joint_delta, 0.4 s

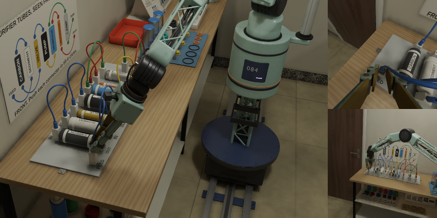R joints 20 60 65 -38 38 73, 1044 -500 99, 22 -48 -85, -91 -42 -1, 24. Torso joints 155. Base. Camera 2062 -25 1075, -79 -18 -59, -26 96 5

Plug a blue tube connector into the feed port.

R490480524495502514500 B500500500
